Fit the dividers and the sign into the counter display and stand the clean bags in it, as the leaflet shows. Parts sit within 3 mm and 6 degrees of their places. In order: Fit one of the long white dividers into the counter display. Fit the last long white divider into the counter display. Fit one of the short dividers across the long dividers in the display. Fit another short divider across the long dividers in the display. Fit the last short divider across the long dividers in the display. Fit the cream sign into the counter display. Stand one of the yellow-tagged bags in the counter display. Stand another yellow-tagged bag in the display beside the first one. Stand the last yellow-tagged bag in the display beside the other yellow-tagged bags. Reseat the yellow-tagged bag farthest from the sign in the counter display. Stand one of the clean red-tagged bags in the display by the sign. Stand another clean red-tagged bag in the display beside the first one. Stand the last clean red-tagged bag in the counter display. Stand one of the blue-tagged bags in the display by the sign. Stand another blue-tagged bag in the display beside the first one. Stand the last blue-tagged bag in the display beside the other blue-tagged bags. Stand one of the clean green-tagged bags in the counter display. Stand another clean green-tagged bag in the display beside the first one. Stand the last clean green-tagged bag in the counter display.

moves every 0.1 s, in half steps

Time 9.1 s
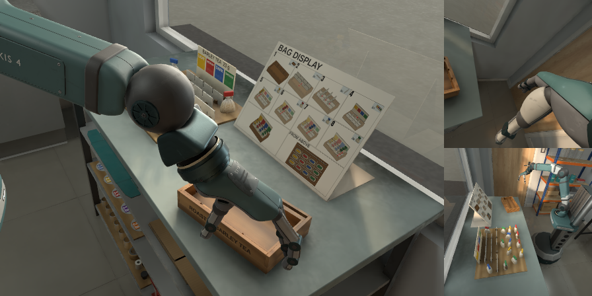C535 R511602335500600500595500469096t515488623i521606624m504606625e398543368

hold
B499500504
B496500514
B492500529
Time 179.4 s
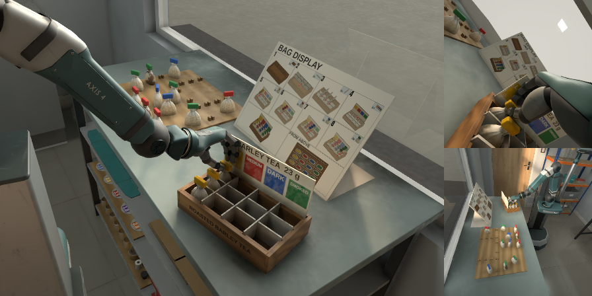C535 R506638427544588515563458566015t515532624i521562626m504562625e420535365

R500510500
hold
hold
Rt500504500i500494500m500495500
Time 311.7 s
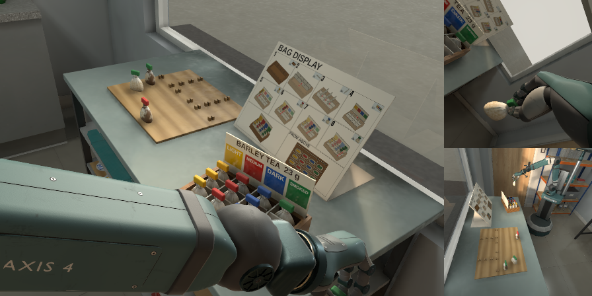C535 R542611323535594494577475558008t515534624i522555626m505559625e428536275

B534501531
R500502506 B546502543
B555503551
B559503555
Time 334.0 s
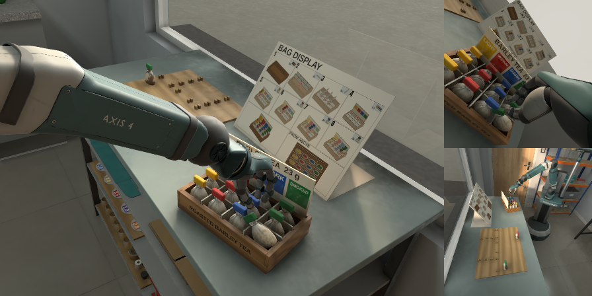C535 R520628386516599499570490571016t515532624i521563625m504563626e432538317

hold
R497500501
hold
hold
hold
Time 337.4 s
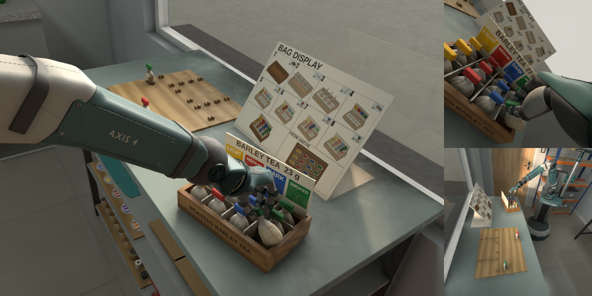C535 R522634384519598500571486569007t515535625i521557625m504557626e434539317

R501464498
R501460498
R501452498
R500448500
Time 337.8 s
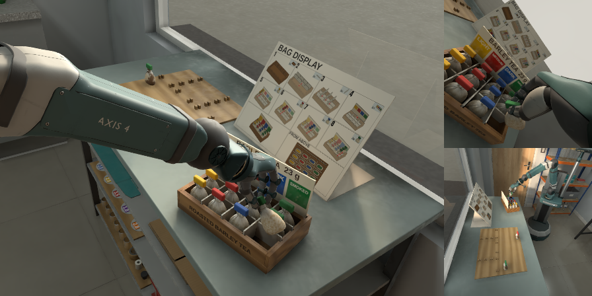C535 R522625384519598500571486569007t515535625i521557625m504557626e430537315

R500452500
R500464500
R500480500
hold
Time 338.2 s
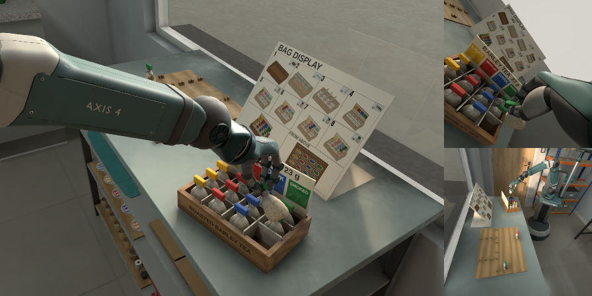C535 R522617384519598500571486569007t515535625i521557625m504557626e428536313

hold
hold
R500502494506508502500
R501506487513516505500
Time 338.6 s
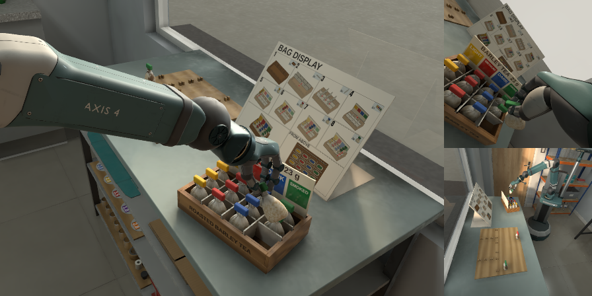C535 R522618384518598503573485566007t515535625i521557625m504557626e428536313

R500510480520524508500
R498512473527530509500
R498514469530534510500
R498514469530536510500
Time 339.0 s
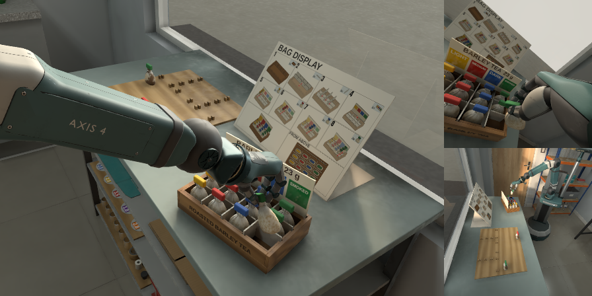C535 R521620379514598516586480548007t515535625i521557625m504557626e425535310

R498514469532534511500
R499514467533534509500
R497516466533534509500
R496518468532532511500
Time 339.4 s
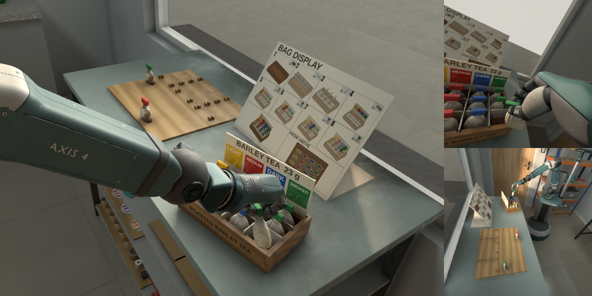C535 R520623373513591539597480515007t515535625i521557625m504557626e423535308

R496516468532532511500
R494516467535532510500t500508498
R494518467536532508500
R493522469536530508500
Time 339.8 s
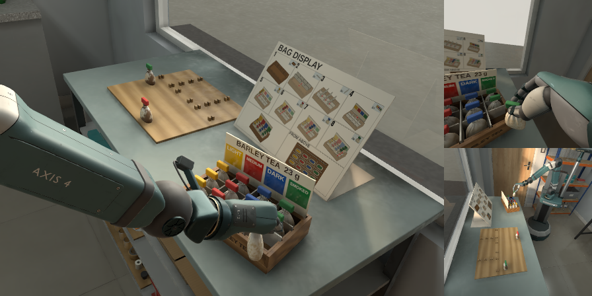C535 R519627367518579558598487487007t515535625i521557625m504557626e421534306

R496540474531526509500
R496560479523520507500
R498560488514510504500
R500546496
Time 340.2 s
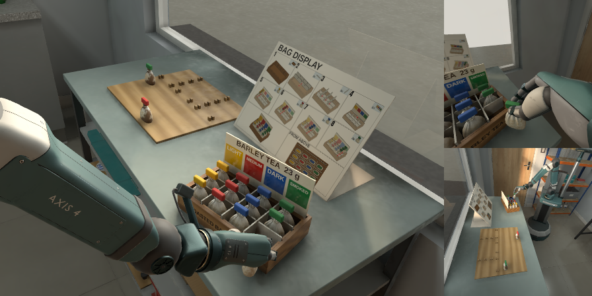C535 R518636364523571567596493474007t515535625i521557625m504557626e427536309

R499526497500500500500
R501510498
hold
hold
R498510495502502501500
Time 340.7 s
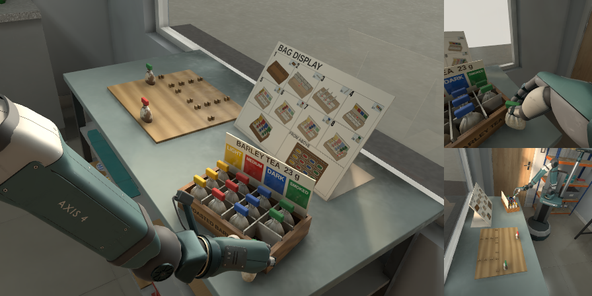C535 R518640364523571567596493474007t515535625i521557625m504557626e430536310

R496520490506504502500
R498526490504504502500
R498524495502502501500t500506498i500496499m500498499
R499514497503502499500t500502500i500499500m500499500
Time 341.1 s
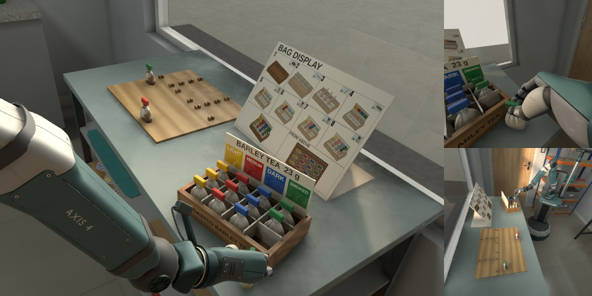C535 R518644362524569568596495472007t515535625i521557625m504557626e434538312

Rt500499500i500501500m500501500
Rt500497500i500503500m500504500
R500502500t500495500i500505500m500506500
Rt500491499i500509500m500509500
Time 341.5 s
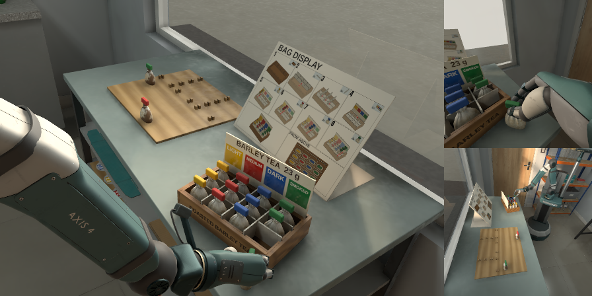C535 R518645362525569568596495471013t515532625i521560626m504560626e435538312

Rt500494500i500507500m500506500
Ri500504500
Rt500500499
Rt500501500
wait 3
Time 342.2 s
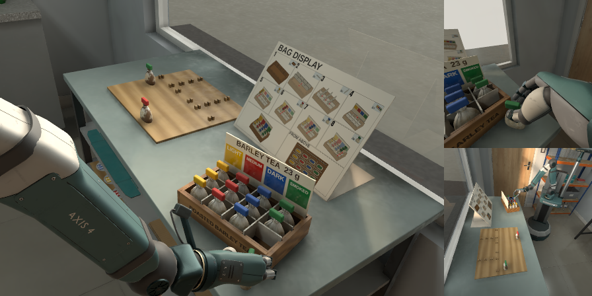C535 R518645362525569568596495471024t515527625i521566626m504566626e435538312

R496488488500502500500t500495500i500505500m500505500
R490474476497502501500t500493500i500507500m500508500
R488468476491498501500
R492470482484494498500
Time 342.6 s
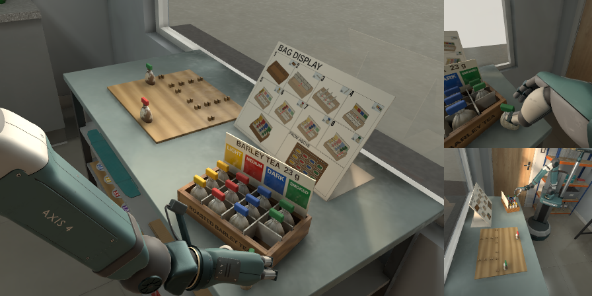C535 R516640358525571566595494471036t515521625i521572626m504573626e428536309

R499474493476486496500
R503478503471480497500
R502482510471478497500
R504484510471478497500
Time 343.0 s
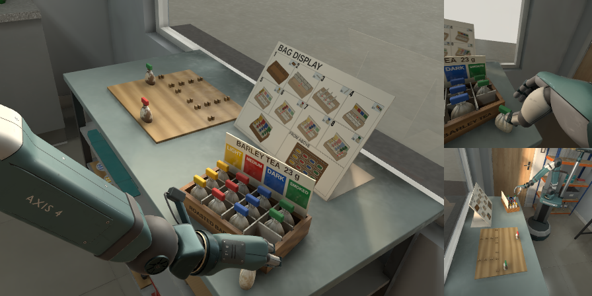C535 R516636358519583552598486487038t515520625i521573626m504574626e423534306

R502484510471478497500
R502484510471476497500
R502484512471476497500
R501484509476478496500
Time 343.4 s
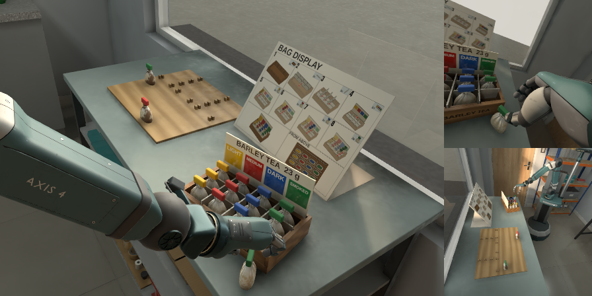C535 R516633359513592536598483508038t515520625i521573626m504574626e421534305

R501488507481482499500
R502492505486488498500
hold
R499498502498498499500
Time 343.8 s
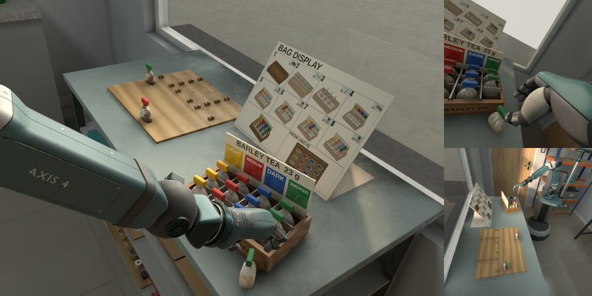C535 R517632360512595529597483517038t515520625i521573626m504574626e420534305

hold
hold
R502512505
R502528510500498500500
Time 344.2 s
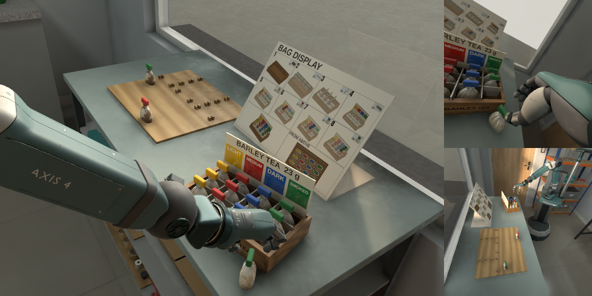C535 R517633361512595529597483517038t515520625i521573626m504574626e421534306

R506544516498496499500
R506552518498496499500
R505544515
R502530510500498500500t500507500i500493500m500493500
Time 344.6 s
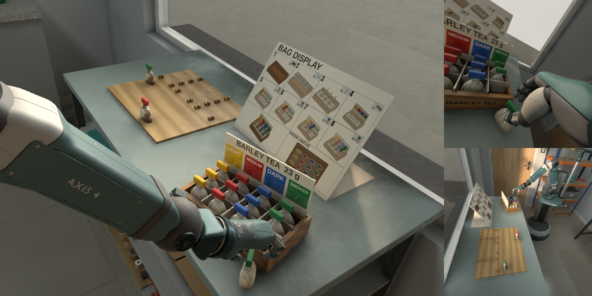C535 R518643364511595529596483520038t515520625i521573626m504574626e429536310

R500514504i500488500m500488500
Rt500507500i500494500
R500500500t500506500i500494500
Rt500503499i500498499m500499499
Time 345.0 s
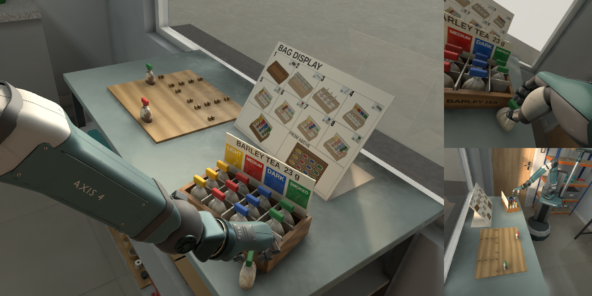C535 R518644364511595529596483520019t515529625i521564626m504563626e431537311

Rt500506498i500494499m500499499
Rt500502499i500498499
R500500500493492497500t500505499i500497499m500497500
R499500502483482495500t500505499i500498499
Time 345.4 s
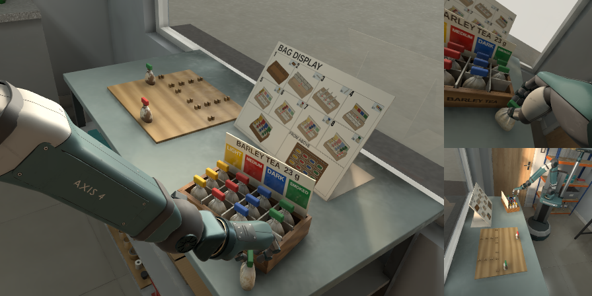C535 R518644364511596525595482525013t515533624i521560624m504561625e431537311

R498500506472472490500
R498500506465462485500i500498500
R497500507465458481500i500497500
R495502507467460480500m500499500
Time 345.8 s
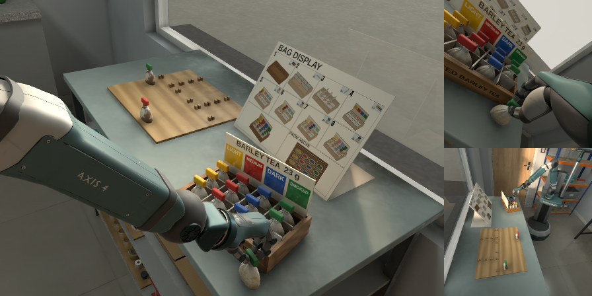C535 R518644364519598505582482554009t515535623i521559625m504560625e431537312

R494502504475468483500
R497502503483478489500
R497502501492490494500
Rt501502500i500497499m500499499
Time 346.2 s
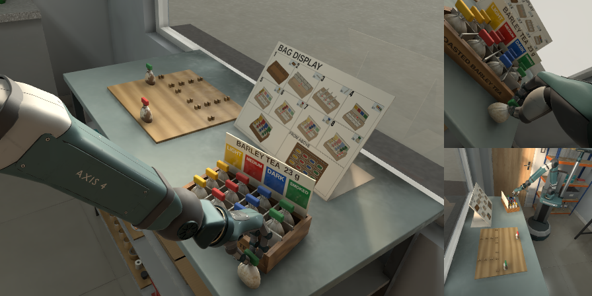C535 R517644364526597497573483566009t515535623i521559625m504559625e430537312

hold
R500500500500500500500
Rt500503499
hold
R502498501
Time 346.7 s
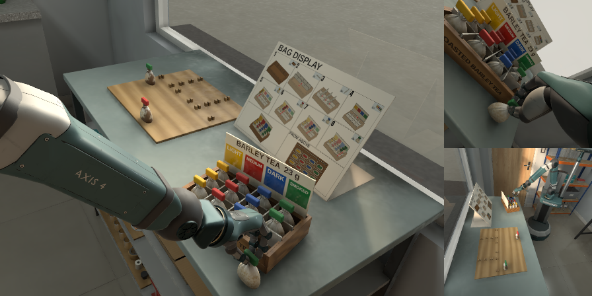C535 R517644364526597497573483566008t515535623i521558625m504559624e430537312

R501486503
R500470500
R498450499
R501436503
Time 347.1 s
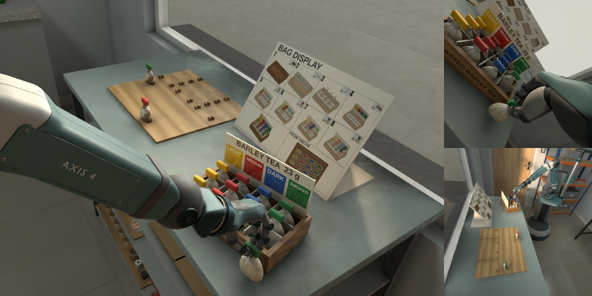C535 R517636365526597497573482566008t515535623i521558625m504559624e426535310

R509430519498496499500
R517436537496492500500
R526460558496488500500
R528484568494486500500
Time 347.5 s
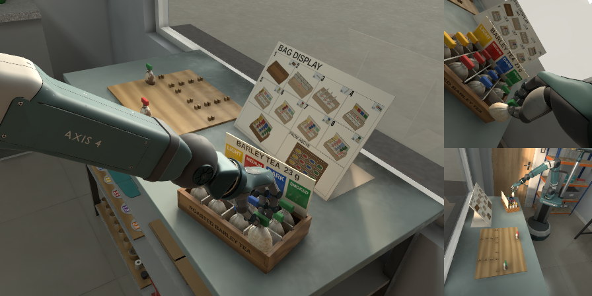C535 R522625374526596496568484572008t515535623i521558625m504559624e425535310

R521496559496488500500m500499500
R512498540498492499500
R504498521
Rt501503500
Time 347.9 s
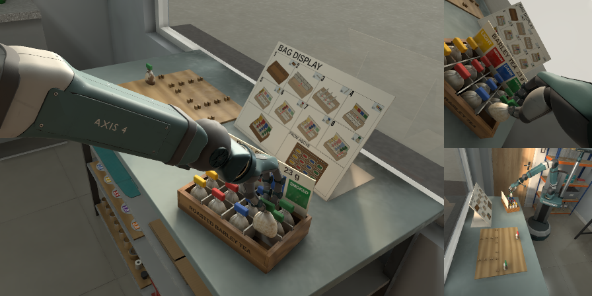C535 R524625381526596495564486575008t515535623i521558625m504559625e430537314

hold
hold
R501514498500502504500t501504499i500496499
R501530498501506509500
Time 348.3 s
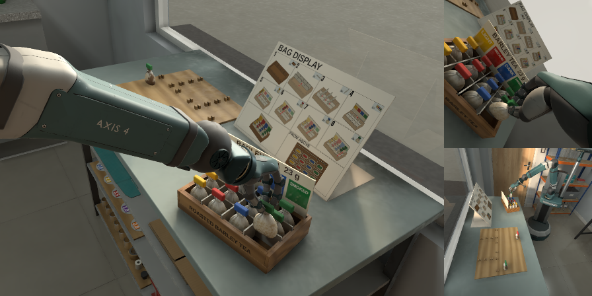C535 R524627381524597495566487574008t516535624i521558625m504559625e431537315

R503544499
R500550500m500498500
R500546500499500502500i499497499
R500538500t500503499m500499500
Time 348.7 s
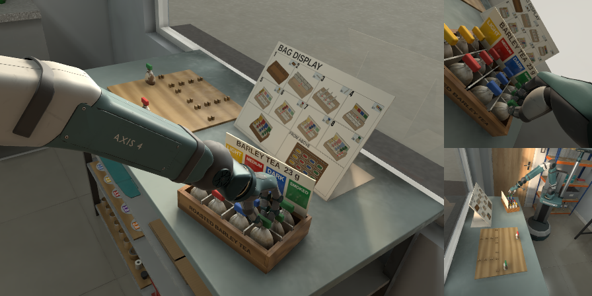C535 R524637381522597495567489573008t516535624i521558625m504558625e435539318

R500520500t500501500i500499500
Rt500499500i501501500m500502500
Rt500497500i501503500m500504500
R500502500i500503500
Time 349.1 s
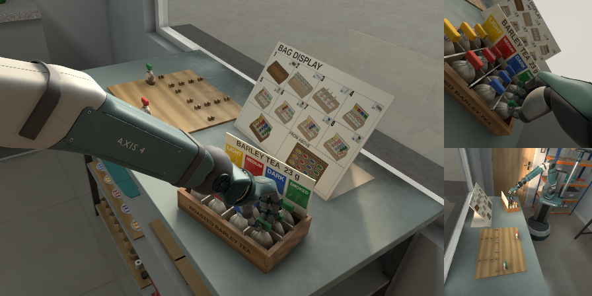C535 R524638381522597495567489573012t515533624i522559625m504561625e436540318

hold
Rt500498500i500502500m500502500
Ri500502500
hold
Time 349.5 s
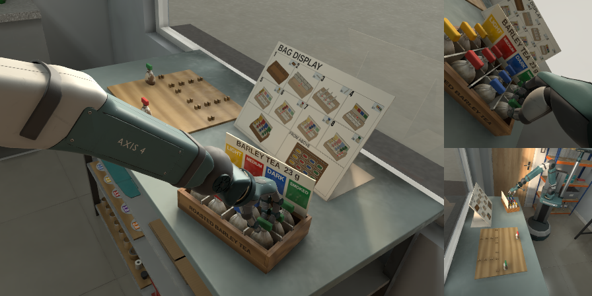C535 R524639381522597495567489573016t515531624i521562625m504563625e436540318

Rt500499500i500502500
Rm500501500
hold
Rt500499501i500500501
R500496500
R497480501
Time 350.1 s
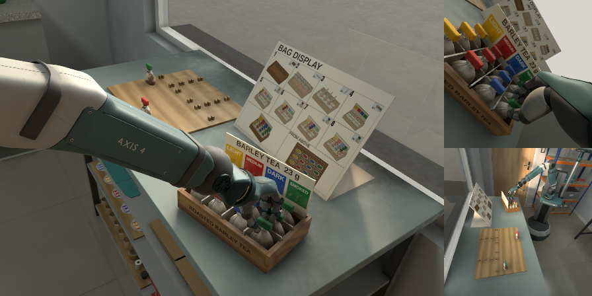C535 R524638381522597495567489573019t515530624i522564626m504564625e436540318

R494462504500498500500
R492444503
R493434501
R494440500
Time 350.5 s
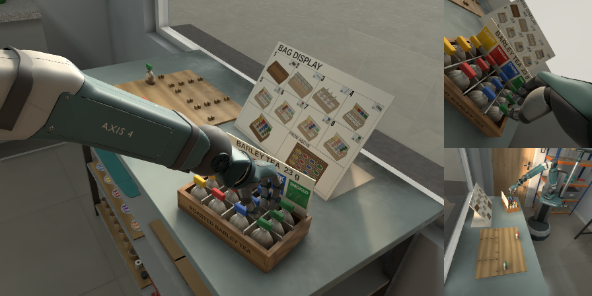C535 R523627381522597495566489574019t515530625i521563626m504564625e431537315

R496452500
R499472502
R499490502
hold
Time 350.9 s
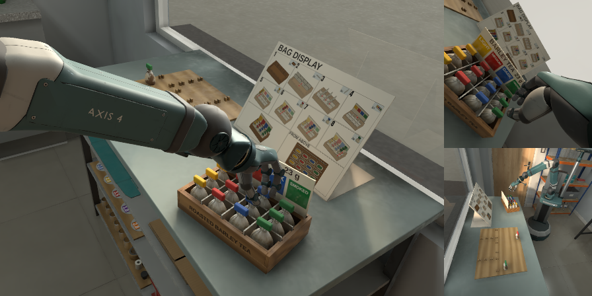C535 R522621381522597495566489574019t515530625i521563626m504564625e428536313

R500500500
R501502498t500502499i500499499
R507514499499502502500t501506499i499496499m500499500
R512526496t500502500i500499500m500498500
R514530497498504504500t500503500i500498500m500499500
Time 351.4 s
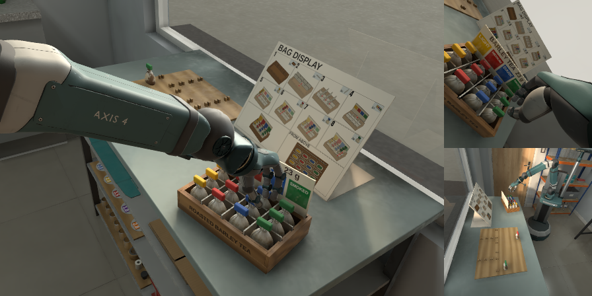C535 R523623381521598494567490574014t515533624i521561625m504563625e430537314

R512526496498504504500t500498500i500501500m500499500
R508516497
hold
hold
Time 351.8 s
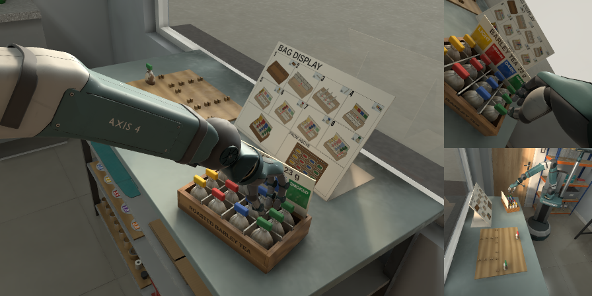C535 R525627381519598494568491573015t515532624i521562625m504562625e433538316

hold
R499512502
R501528503
R502540505
